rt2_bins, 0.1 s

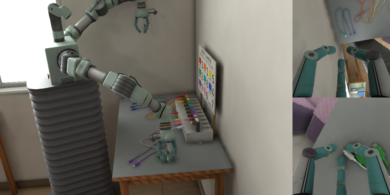R 403 -590 24, -10 -40 -91, 21 89 -41, 27, tips 0 -22 146, 18 11 146, -18 10 146. L 600 176 528, 0 0 -100, 0 -100 0, 30, tips 0 23 147, 20 -11 147, -20 -11 147. Camera -118 -1737 902, 32 86 -39, 93 -37 -7

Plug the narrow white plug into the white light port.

0 129 128 127 128 128 128 224 128 131 126 123 126 126 133 126 126 128 128 128 128 128 128 200 128 128 128 128 128 128 128 128 128
